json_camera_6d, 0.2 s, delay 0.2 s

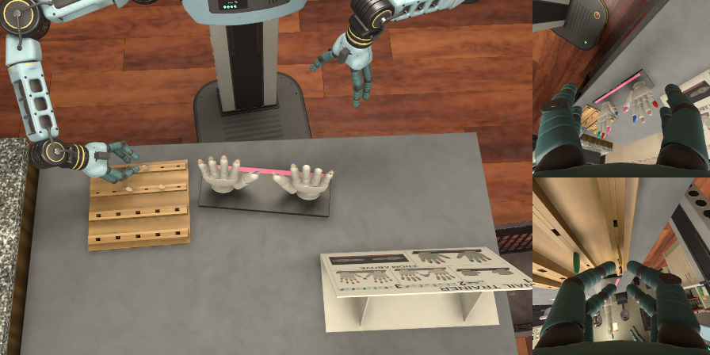R -348 -34 1487, 67 9 73, -7 -98 19, 14, tips 18 -15 131, 19 15 131, -19 15 131, -19 -15 131. L 170 -223 1337, -18 52 84, 71 66 -25, 112, tips 18 66 131, 19 -66 131, -19 -66 131, -19 66 131. Base. Camera 1445, 0 -36 -93
{"right": {"position": [-0.348, -0.034, 1.487], "rotation": [-0.735, 0.178, 0.654, -0.071, -0.980, 0.187], "gripper": 0.014, "thumb": [0.018, -0.015, 0.131], "index": [0.019, 0.015, 0.131], "middle": [-0.019, 0.015, 0.131], "ring": [-0.019, -0.015, 0.131]}, "left": {"position": [0.170, -0.223, 1.337], "rotation": [0.684, -0.544, 0.486, 0.706, 0.661, -0.254], "gripper": 0.112, "thumb": [0.018, 0.066, 0.131], "index": [0.019, -0.066, 0.131], "middle": [-0.019, -0.066, 0.131], "ring": [-0.019, 0.066, 0.131]}, "base": [0.000, 0.000, 0.000]}

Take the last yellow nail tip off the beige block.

{"right": {"position": [-0.348, -0.033, 1.490], "rotation": [-0.736, 0.179, 0.653, -0.070, -0.979, 0.189], "gripper": 0.004, "thumb": [0.018, -0.011, 0.132], "index": [0.019, 0.009, 0.131], "middle": [-0.019, 0.011, 0.132], "ring": [-0.019, -0.010, 0.131]}, "left": {"position": [0.170, -0.223, 1.337], "rotation": [0.684, -0.544, 0.486, 0.706, 0.661, -0.254], "gripper": 0.112, "thumb": [0.018, 0.066, 0.131], "index": [0.019, -0.066, 0.131], "middle": [-0.019, -0.066, 0.131], "ring": [-0.019, 0.066, 0.131]}, "base": [0.000, 0.000, 0.000]}
